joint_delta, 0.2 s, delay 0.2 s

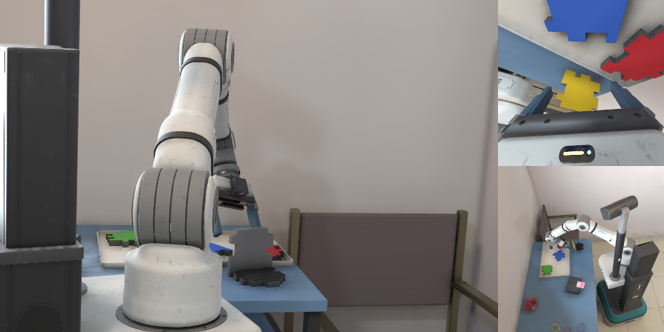R joints -62 53 75 -16 87 136, 364 441 853, -1 -62 -78, 92 30 -25, 110. Torso joints 447. Base. Camera -352 -1114 1278, 42 89 -16, 91 -42 5

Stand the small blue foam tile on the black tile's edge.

R514481481603458229500 B500500500
